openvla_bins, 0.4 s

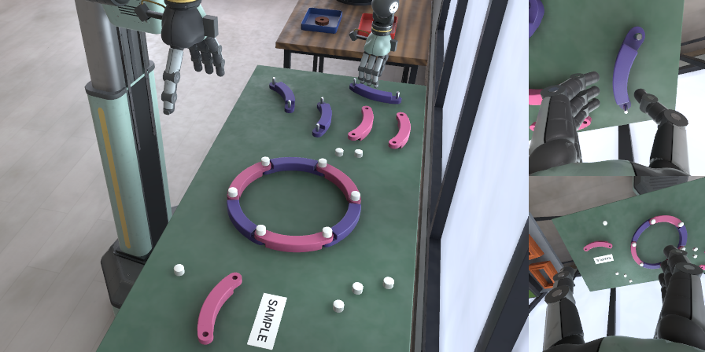R -130 -162 995, -1 78 63, 38 -58 72, 126, tips 0 -75 145, 23 74 147, 0 74 147, -23 74 147. L 342 -310 1761, -1 78 62, 56 -51 66, 51, tips 0 35 145, 23 -33 146, 0 -33 147, -23 -33 146. Base. Camera 934, 1 -78 -62

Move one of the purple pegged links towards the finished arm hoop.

128 128 128 128 128 128 255 128 128 128 128 128 128 128 128 128 128 128 128 130 129 128 128 128 128 105 128 128 128 128 128 128 128 128 128 128 128 128 128 128 128
